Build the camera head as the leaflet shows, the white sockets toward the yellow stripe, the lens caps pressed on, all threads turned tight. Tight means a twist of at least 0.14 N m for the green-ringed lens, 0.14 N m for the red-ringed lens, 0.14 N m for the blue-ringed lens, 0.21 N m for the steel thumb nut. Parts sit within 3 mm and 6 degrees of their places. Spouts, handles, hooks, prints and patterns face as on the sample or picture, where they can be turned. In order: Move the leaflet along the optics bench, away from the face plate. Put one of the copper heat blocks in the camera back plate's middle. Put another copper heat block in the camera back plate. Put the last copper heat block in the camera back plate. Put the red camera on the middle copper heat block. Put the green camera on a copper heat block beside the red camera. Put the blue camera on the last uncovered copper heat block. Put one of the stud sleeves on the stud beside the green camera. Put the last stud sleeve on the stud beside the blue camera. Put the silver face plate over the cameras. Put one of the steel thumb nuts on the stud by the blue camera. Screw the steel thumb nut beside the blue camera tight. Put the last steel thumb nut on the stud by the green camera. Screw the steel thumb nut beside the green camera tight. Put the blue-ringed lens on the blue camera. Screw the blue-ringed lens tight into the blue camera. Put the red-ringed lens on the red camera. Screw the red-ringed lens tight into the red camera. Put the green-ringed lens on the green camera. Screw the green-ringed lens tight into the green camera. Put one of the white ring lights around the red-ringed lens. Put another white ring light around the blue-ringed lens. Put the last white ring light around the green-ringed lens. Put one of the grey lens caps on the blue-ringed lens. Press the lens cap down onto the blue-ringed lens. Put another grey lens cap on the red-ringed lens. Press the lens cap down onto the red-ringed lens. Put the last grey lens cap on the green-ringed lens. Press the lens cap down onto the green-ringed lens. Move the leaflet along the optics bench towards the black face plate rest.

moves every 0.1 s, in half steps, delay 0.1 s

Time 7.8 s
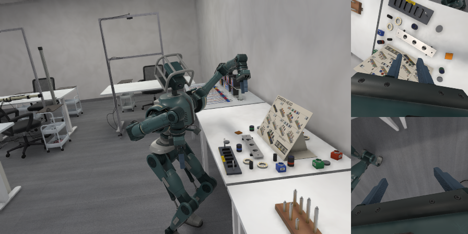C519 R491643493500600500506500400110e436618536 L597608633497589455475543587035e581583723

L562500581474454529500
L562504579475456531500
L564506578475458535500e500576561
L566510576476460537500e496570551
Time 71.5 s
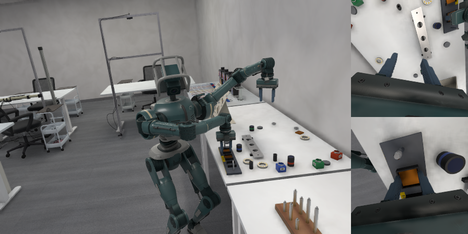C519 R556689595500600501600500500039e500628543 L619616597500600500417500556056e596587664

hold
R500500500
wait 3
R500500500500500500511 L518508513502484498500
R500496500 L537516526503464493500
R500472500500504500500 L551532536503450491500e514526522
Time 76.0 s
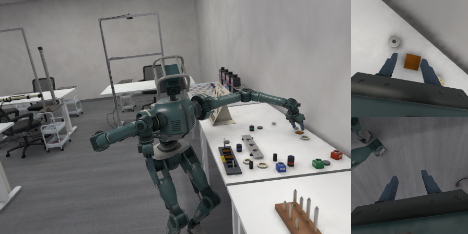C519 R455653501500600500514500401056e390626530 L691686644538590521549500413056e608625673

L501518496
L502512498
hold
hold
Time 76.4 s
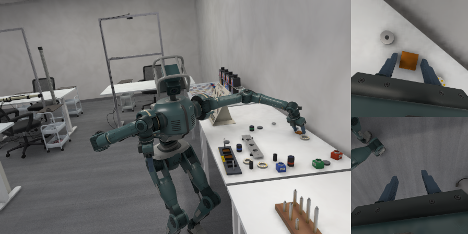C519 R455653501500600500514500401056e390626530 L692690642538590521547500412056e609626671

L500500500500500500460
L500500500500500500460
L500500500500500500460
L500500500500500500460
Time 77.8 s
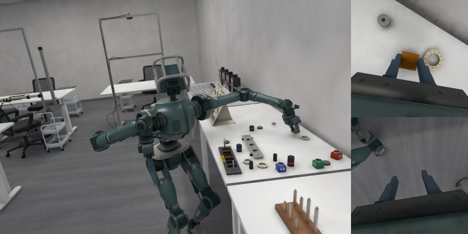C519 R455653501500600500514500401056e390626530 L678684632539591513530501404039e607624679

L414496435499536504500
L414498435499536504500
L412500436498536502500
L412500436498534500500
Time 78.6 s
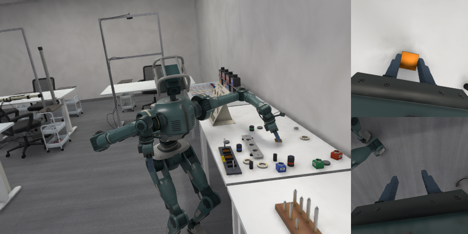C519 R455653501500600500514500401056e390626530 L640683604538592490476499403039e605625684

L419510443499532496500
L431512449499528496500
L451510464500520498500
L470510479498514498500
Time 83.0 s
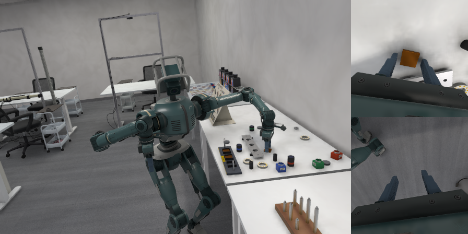C519 R455653501500600500514500401056e390626530 L619691590500600500449500414056e609621663

hold
hold
L500500500500500500460
L500500500500500500460
L500500500500500500460
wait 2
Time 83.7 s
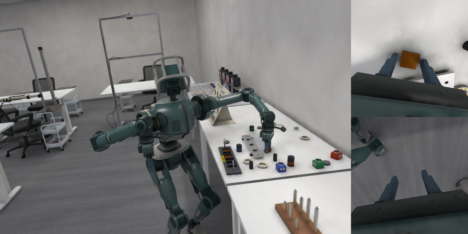C519 R455653501500600500514500401056e390626530 L619692590500600500449500414056e609621663

hold
L500500500500500500460
L500500500500500500460
L500500500500500500490
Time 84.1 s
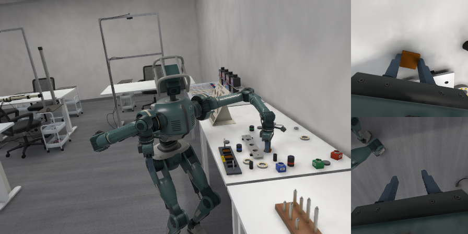C519 R455653501500600500514500401056e390626530 L619692590500600500449500414039e609621663

L500500500500500500490
L500500500500500500490
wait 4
L493474497500506502500
L484452490500514502500
L461448474500524500500
L438458460500532500500e498476466
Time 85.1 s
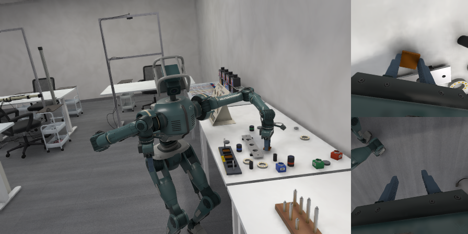C519 R455653501500600500514500401056e390626530 L618687589500600500445500417039e609620663

L427468453500534500500e497474458
L425478452498534500500e496478452
L425486452498536500500
L423488452500536500500
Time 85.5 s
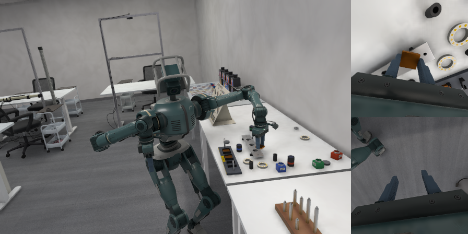C519 R455653501500600500514500401056e390626530 L603679580500600500426500433039e608615654

L423492450500536500500
L423494450500534502500
L423496452500534502500
L425498452500534500500e479490433
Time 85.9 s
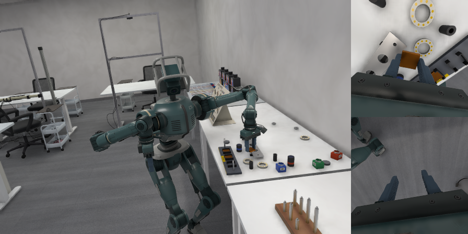C519 R455653501500600500514500401056e390626530 L583677567500600501409500459039e605612636

L423502450498536500500e474490431
L425504452498536500500e470494432
L430508455500532500500
L436510460500528500500
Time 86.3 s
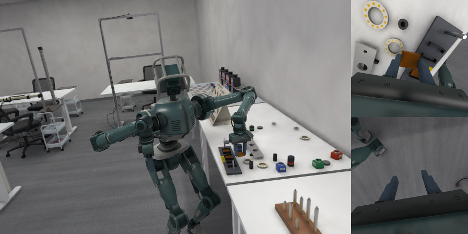C519 R455653501500600500514500401056e390626530 L568678558500600500402500482039e600610625

L455510471498520502500
L473510484498514502500
L487508492500508500500
L493508495500504500500
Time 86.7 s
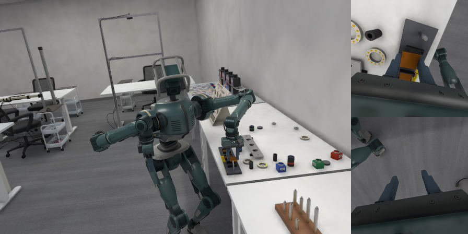C519 R455653501500600500514500401056e390626530 L558680551500600500400500499039e596612615

hold
hold
hold
hold
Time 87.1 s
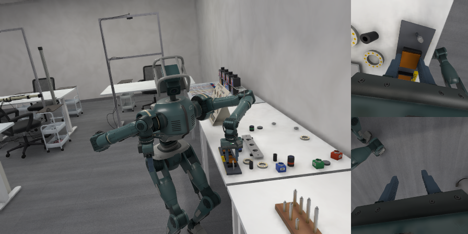C519 R455653501500600500514500401056e390626530 L557681551500600500400500501039e595612614

L497510505500502500500
L493520509
L495518507
L498512502
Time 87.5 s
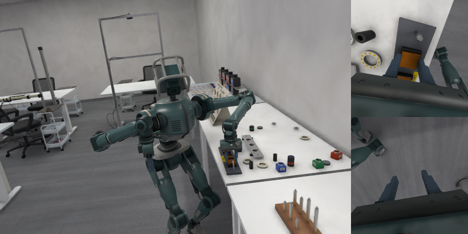C519 R455653501500600500514500401056e390626530 L556684552500600500400500502039e595613614

hold
hold
hold
L500508500
L500516500
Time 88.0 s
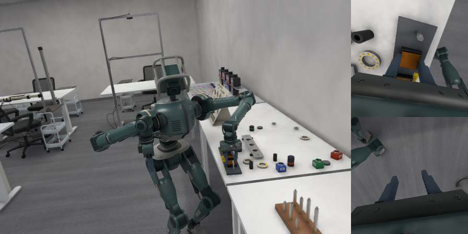C519 R455653501500600500514500401056e390626530 L556685552500600500400500502039e596614614

L500516500
L500510500
L500504500
L500502500502502500500
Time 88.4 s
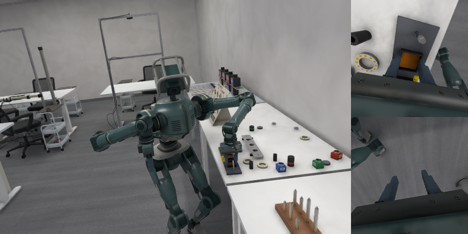C519 R455653501500600500514500401056e390626530 L556688552500600500400500501039e596616613

hold
L500502500500500500500
hold
hold
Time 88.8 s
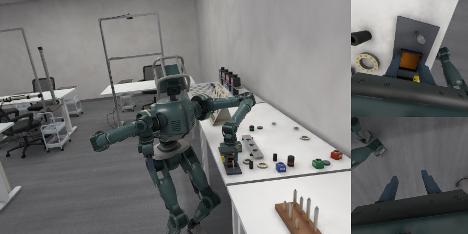C519 R455653501500600500514500401056e390626530 L556688552500600500400500502039e595616613

R500476500 L500504500500500502511
R500450500e515480491 L500500500
R502438500e512462496 L500482500
R502434500502500500500e509446503 L500462500500498500500
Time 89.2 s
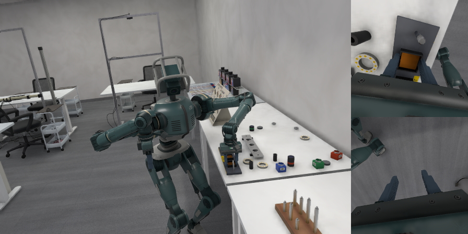C519 R455647501500600500514500401056e391624529 L556688552500600500400500502050e596616613

R500430500e511436506 L503448504500494500505
R500424502500498500500e509428515 L508432513500488500500
R500418502e512422520 L516418524500484500500
R500422500e514426522 L527418540502482500500
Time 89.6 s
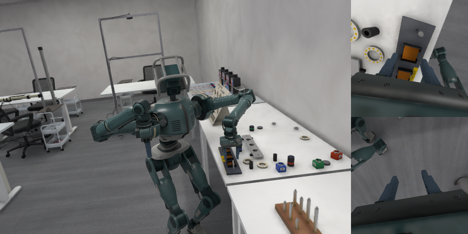C519 R455632501500600501514501401056e394610531 L557677553500600500400500497055e596610616

R500434500e512438522 L540428554502480500500
R500452500e509456517 L548444567500480500500
R500470500e506472513 L551456577500480500500
R500484500e505484507 L554470580500480500500
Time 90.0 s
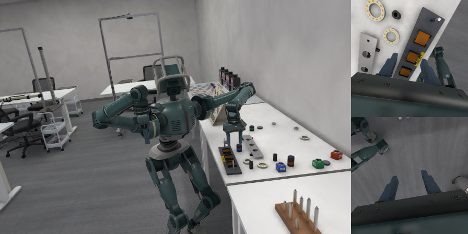C519 R455617501500600500514500401056e396597535 L565661565500600500402500482055e601603631

R500492500e503492504 L554482582502480500500
R502496500 L551496577502482500500
L546506567502484500500
L532510547502488500500
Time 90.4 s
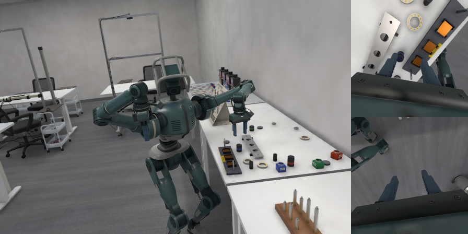C519 R455615501500600500514500401056e397594536 L577657582500600500405500468055e606605652

L519512527500492500500
L510512512
L505510505502498500500
hold
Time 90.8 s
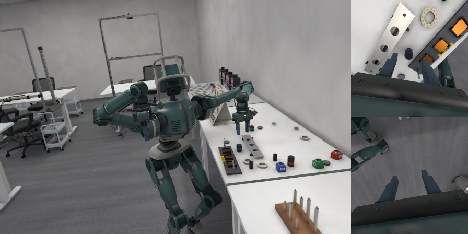C519 R455615501500600500514500401056e397594536 L582659590500600499408499461055e607609661

hold
hold
B501500499
B509496489
B523490473
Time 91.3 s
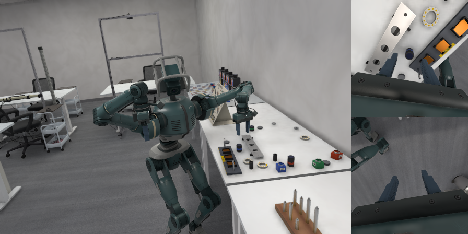C519 R455614501500600500514500401056e396594536 L582660589500600500408500461055e608609658

B536485459
R499504492 B541483453
L500500498500500500500 B537485457
B526489471
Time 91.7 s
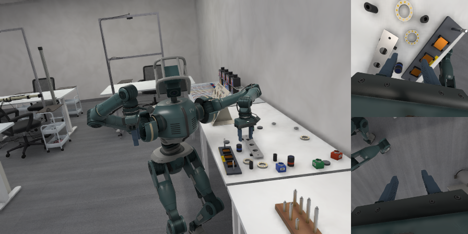C519 R443615490500600500503500400056e390594531 L579660564500600500404500471055e612609632

B512495487
B511498488
B523496475
B538492460
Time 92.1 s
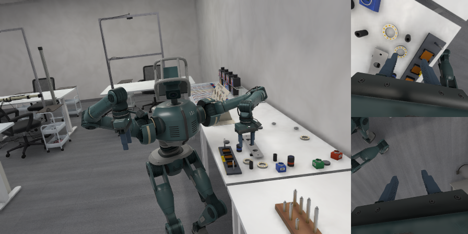C519 R436614484500600500496500400056e385594529 L577659549500600500403500478055e614609614

B544489454
B541490457
B529494470
L501500504 B512498487
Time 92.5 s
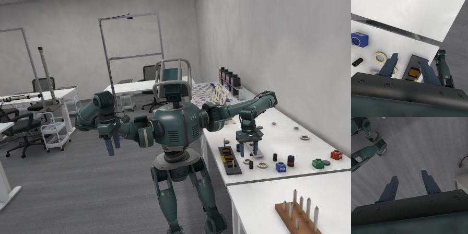C519 R422615472500600500483500402056e378594523 L570660516500600500400500492055e616609574

hold
hold
hold
hold
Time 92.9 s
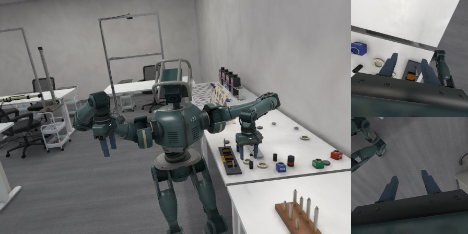C519 R421614472500600500482500402056e378594524 L570660515500600500400500493055e616609573

hold
hold
L529498503502488498500
L560496504503476493500
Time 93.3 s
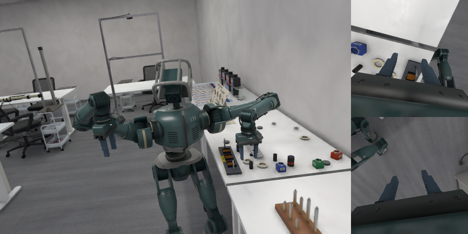C519 R421614472500600500482500402056e378594524 L570660515500600500400500493055e616609574

L585496508503466491500
L599496510504460489500
L606496513504458487500
L606496515502458486500
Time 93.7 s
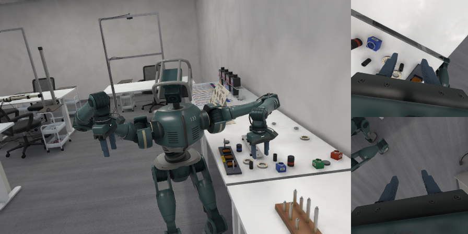C519 R421615472500600500482500402056e378594524 L590659516506600504407507465055e619614583

L604498517501456484500e506508534
L604498517499456484500e503504530
L604500517499458484500
L605502521499458484500
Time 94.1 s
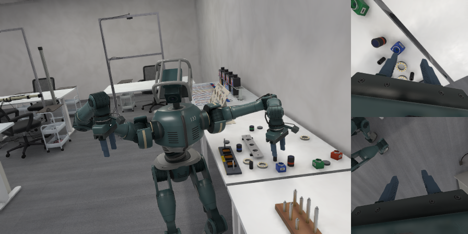C519 R421615472500600500482500402056e378594524 L611658520514599507422516439055e620615588

L605504523497458484500
L603504523495460485500
L602504526495460483500
L602506527495458483500
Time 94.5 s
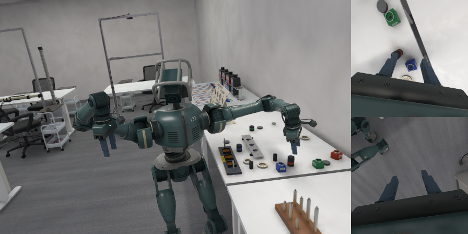C519 R421615472500600500482500402056e378594524 L634659525522597511447521418055e621619593

L603508531495458483500
L601510532495460481500
L599512534492460479500e500504510
L597516536490460479500e501504506
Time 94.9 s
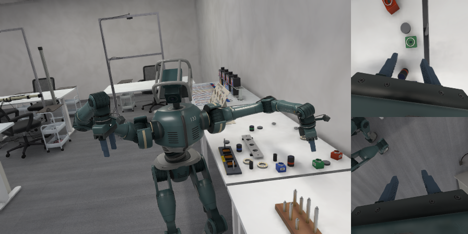C519 R421615472500600500482500402056e378594524 L657661531530594516479523405055e621621595

L598518538491462481500e500504502
L596520541490462479500
L592522541488462478500
L589526544488462480500
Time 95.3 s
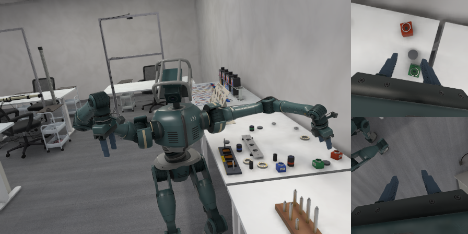C519 R421615472500600500482500402056e378594524 L678665540537591520512517402055e622622595

L578530544489466482500
L565532538489472482500
L545526527491480485500
L527520516494488491500
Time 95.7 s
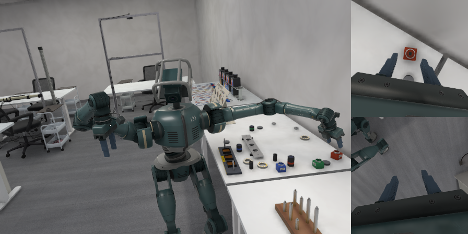C519 R421615472500600500482500402056e378594524 L697672551545586523541504409055e622625594

L511514506497492494500
L504510501497496496500
hold
L500502500500500500500
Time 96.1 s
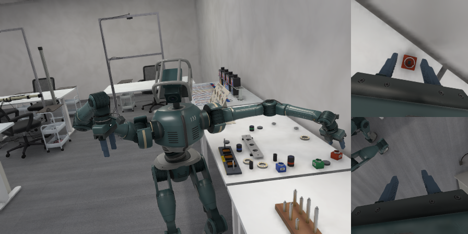C519 R421615472500600500482500402056e378594524 L700675553547585524546500411055e622625594

hold
hold
L499518496500502500500
L499538492500506500500
R500500500 L501546492
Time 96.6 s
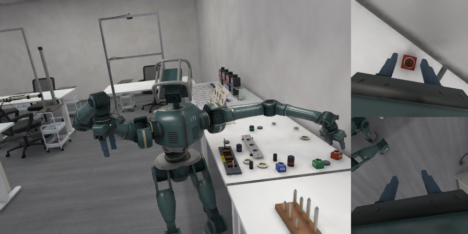C519 R421615472500600500482500402056e378594524 L699676552547585523545500411055e622626594

L500544498
L500534500
L500524500
L500514498
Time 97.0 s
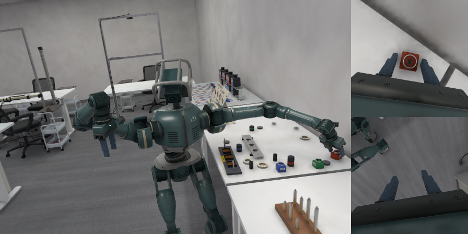C519 R421615472500600500482500402056e378594524 L699686551547585523543500410055e622628593

L500508500
hold
hold
L500500500500500500460
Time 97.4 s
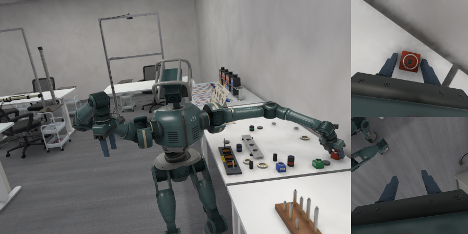C519 R421615472500600500482500402056e378594524 L699688551547585523543500410055e622628592

L500500500500500500460
L500500500500500500460
L500500500500500500460
L500500500500500500490
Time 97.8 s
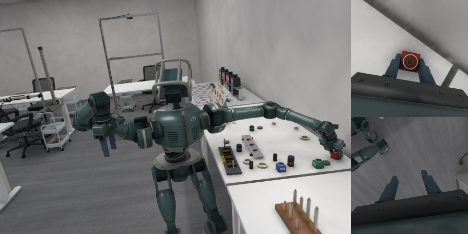C519 R421615472500600500482500402056e378594524 L700688551547585523543500410040e622628592

L500500500500500500490
L500500500500500500490
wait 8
L499472494500504502500
L497444484500506502500
L488426467500508502500
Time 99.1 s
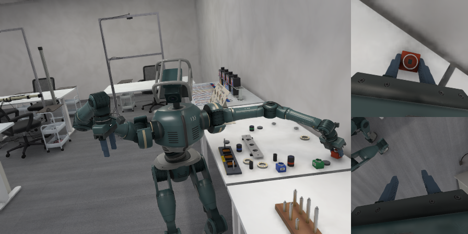C519 R421614472500600500482500402056e378594524 L699682550547586521541500409039e622627592

L478416455500512502500
L465416451498516502500
L452422453498516500500
L440432455500514500500e497476507
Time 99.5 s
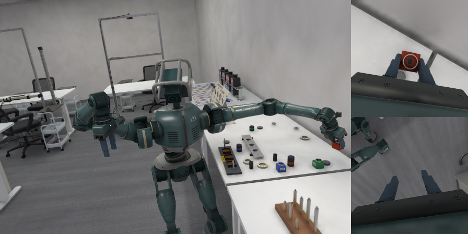C519 R421615472500600500482500402056e378594524 L693666541548586516532500405039e622623592

L430438457500514502500e497480507
L420444461500514502500e499488506
L415452466500514502500
L412458468500514502500
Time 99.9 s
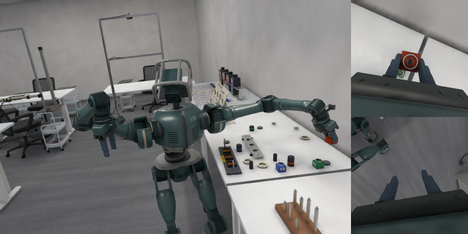C519 R421614472500600500482500402056e378594524 L674651531549586510520500402039e621619594

L408464471500514502500
L406468473498516502500
L403472476498516502500
L401476480500514502500
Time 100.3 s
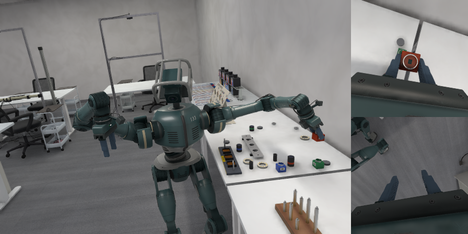C519 R421615472500600500482500402056e378594524 L656644526549587504510500400039e621619595

L399480480500514502500e497482492
L398482483500514500500
L396486487500514500500
L397490491500514502500
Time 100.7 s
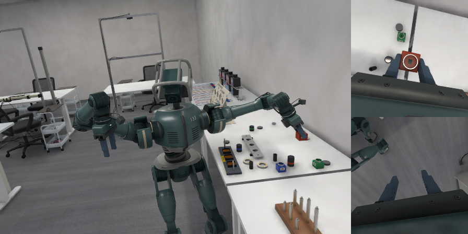C519 R421615472500600500482500402056e378594524 L631639522550586498497499400039e620615592

L398492495500514502500
L396494497500516500500e491468481
L395498501500516500500e485452484
L394500512500514500500e484448487
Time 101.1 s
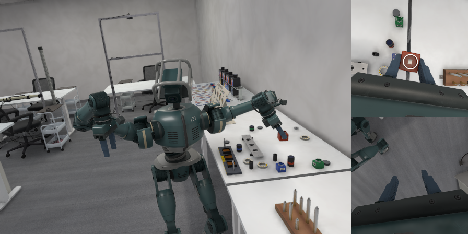C519 R421615472500600500482500402056e378594524 L611637521551586493487499401039e619611589

L400504521500514500500e480448489
L414510531500514500500e483462497
L429514538502510502500
L455512536502508502500
